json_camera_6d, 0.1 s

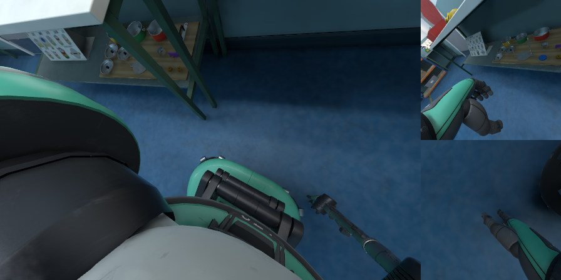R 607 306 690, 92 -12 37, -22 63 75, 48, tips 69 88 86, 34 146 93, 5 156 99, -23 145 97, -49 124 82. L -470 -62 490, 26 15 95, 64 71 -29, 60, tips 15 -9 124, 21 -84 125, 4 -84 125, -12 -85 122, -28 -87 109. Base. Head 31 54. Camera 956, -26 -15 -95
{"right": {"position": [0.607, 0.306, 0.690], "rotation": [0.318, 0.768, -0.555, -0.220, 0.630, 0.745], "gripper": 0.048, "thumb": [0.069, 0.088, 0.086], "index": [0.034, 0.146, 0.093], "middle": [0.005, 0.156, 0.099], "ring": [-0.023, 0.145, 0.097], "little": [-0.049, 0.124, 0.082]}, "left": {"position": [-0.470, -0.062, 0.490], "rotation": [0.720, -0.688, -0.090, 0.643, 0.710, -0.287], "gripper": 0.060, "thumb": [0.015, -0.009, 0.124], "index": [0.021, -0.084, 0.125], "middle": [0.004, -0.084, 0.125], "ring": [-0.012, -0.085, 0.122], "little": [-0.028, -0.087, 0.109]}, "base": [0.000, 0.000, 0.000], "head": [0.538, 0.947]}

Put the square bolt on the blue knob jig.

{"right": {"position": [0.609, 0.307, 0.695], "rotation": [0.318, 0.768, -0.556, -0.221, 0.630, 0.745], "gripper": 0.048, "thumb": [0.069, 0.088, 0.086], "index": [0.034, 0.147, 0.093], "middle": [0.005, 0.157, 0.098], "ring": [-0.023, 0.148, 0.093], "little": [-0.050, 0.124, 0.082]}, "left": {"position": [-0.470, -0.062, 0.490], "rotation": [0.720, -0.688, -0.090, 0.643, 0.710, -0.287], "gripper": 0.060, "thumb": [0.015, -0.009, 0.124], "index": [0.021, -0.084, 0.125], "middle": [0.004, -0.084, 0.125], "ring": [-0.012, -0.085, 0.122], "little": [-0.028, -0.088, 0.109]}, "base": [0.000, 0.000, 0.000], "head": [0.538, 0.947]}
